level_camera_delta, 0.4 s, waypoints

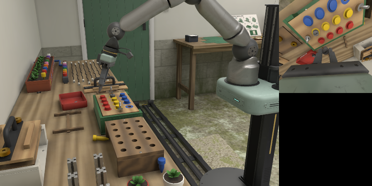R -172 331 1114, -31 94 -13, -10 -17 -98, 22. Camera 486, -1 33 94, 100 3 0

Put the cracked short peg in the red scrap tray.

R410530577504464544496
